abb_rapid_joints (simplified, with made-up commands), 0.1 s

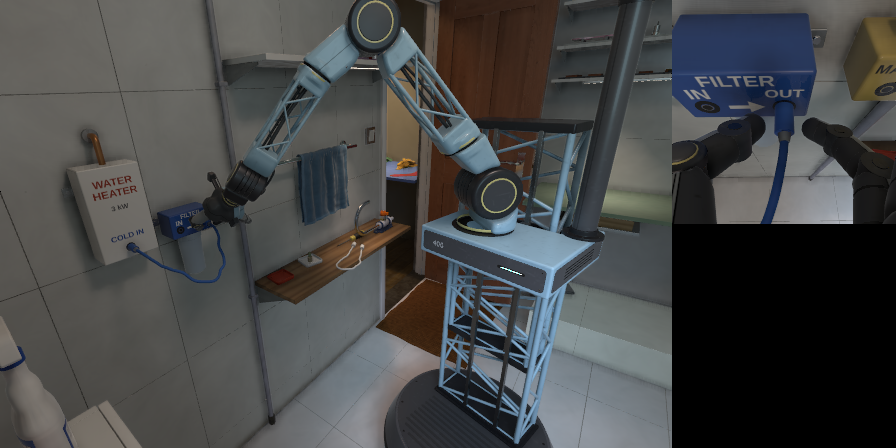R joints 33 33 0 108 79 -35 45, 640 -565 1105, 19 -79 -58, -98 -20 -5, 34, tips 0 -30 176, 30 117 163, 0 27 178, -30 124 157. Torso joints 566. Base. Camera 914 478 1467, -55 -75 -36, -80 60 -4
MoveAbsJ [33.2,33.3,0.1,108.3,79.5,-34.8,44.8], v10, fine, tool0;
g_MoveTo 33.9;
Set_thumb [0.0,-29.8,175.9];
Set_index [30.3,117.4,163.3];
Set_middle [0.0,27.4,177.9];
Set_ring [-30.3,124.0,157.5];
Set_torso [566.3];
Set_base [0.0,0.0,0.0];

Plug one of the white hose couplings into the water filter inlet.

MoveAbsJ [32.9,32.1,0.2,108.8,80.7,-35.0,43.6], v50, fine, tool0;
g_MoveTo 34.5;
Set_thumb [0.0,-29.7,176.0];
Set_index [30.3,124.4,156.5];
Set_middle [0.0,27.5,177.8];
Set_ring [-30.3,124.5,157.0];
Set_base [0.1,0.0,0.0];
